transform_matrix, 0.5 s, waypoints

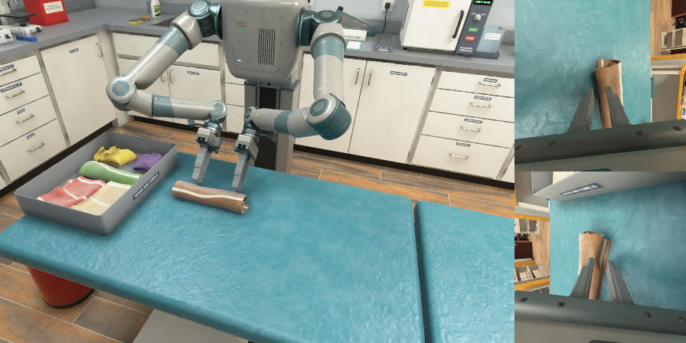R 496 -86 37, 75 1 -66, -66 0 -75, 25. L 493 63 38, 75 1 -66, 66 0 75, 25. Base. Camera 1352 409 724, -79 -25 -56, -32 95 3
right matrix: 0.006 -0.663 0.749 0.496 -1.000 -0.002 0.006 -0.086 -0.002 -0.749 -0.663 0.037; gripper: 0.025
left matrix: -0.004 0.663 0.749 0.493 1.000 -0.001 0.005 0.063 0.004 0.749 -0.663 0.038; gripper: 0.025
base: 0.000 0.000 0.000

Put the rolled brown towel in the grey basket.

right matrix: 0.006 -0.826 0.564 0.497 -1.000 -0.006 0.000 -0.065 0.003 -0.564 -0.826 0.090
left matrix: -0.003 0.806 0.592 0.468 1.000 0.002 0.002 0.127 0.001 0.592 -0.806 0.103
